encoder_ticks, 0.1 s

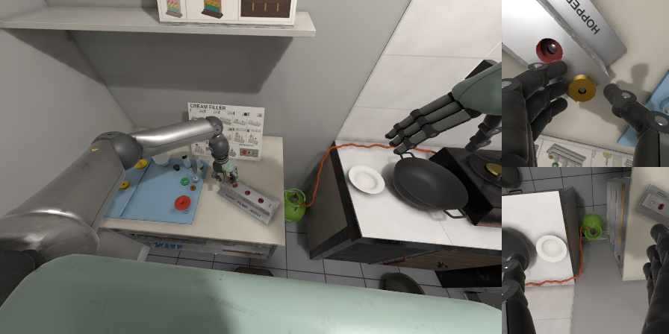R joints 170 46 -146 116 -84 46 46, 409 -343 1360, 0 0 -100, 0 100 0, 126, tips 0 -75 145, 23 74 147, 0 74 147, -23 74 147. L joints 70 28 -90 74 -76 -14 59, 565 176 907, 0 0 -100, -26 97 0, 38, tips 0 29 145, 23 -27 146, 0 -27 146, -23 -27 147. Torso joints 886. Base. Camera 129 7 1604, 60 6 -80, 10 -99 0
3985,2572,383,3368,1095,2576,2572,126,0,-75,145,23,74,147,0,74,147,-23,74,147,2843,2365,1027,2892,1182,1883,2725,38,0,29,145,23,-27,146,0,-27,146,-23,-27,147,886,0,0,2048

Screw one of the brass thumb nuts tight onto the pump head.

3985,2573,383,3369,1095,2575,2573,126,0,-75,145,23,74,147,0,74,147,-23,74,147,2842,2366,1030,2894,1180,1883,3061,38,0,29,145,23,-27,146,0,-27,146,-23,-27,147,886,0,0,2048
